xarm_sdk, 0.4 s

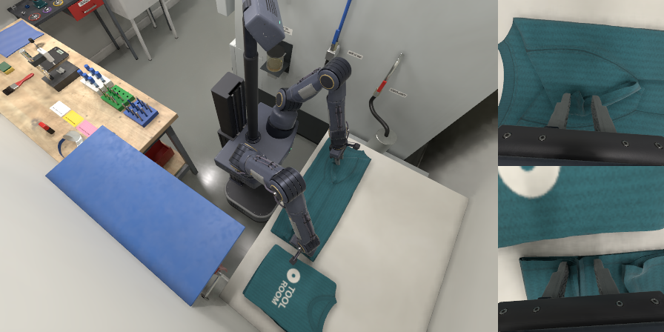R 473 -350 881, 0 0 -100, -100 0 0, 38. L 431 156 929, 37 0 -93, -1 -100 0, 31. Base. Camera 364 -553 2055, -26 33 -91, 83 56 -3
right.set_servo_cartesian([472.9, -350.4, 881.4, 179.9, 0.3, -90.2])
right.set_gripper_position(293)
left.set_servo_cartesian([431.1, 156.1, 929.3, -179.8, -21.5, -0.7])
left.set_gripper_position(236)
base.move(0.0, 0.0, 0.0)

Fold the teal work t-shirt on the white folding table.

right.set_servo_cartesian([450.2, -349.7, 881.6, 179.9, 0.3, -90.2])
right.set_gripper_position(292)
left.set_servo_cartesian([444.0, 156.7, 934.9, -179.8, -12.3, -0.6])
left.set_gripper_position(163)
base.move(0.1, 0.0, 0.0)
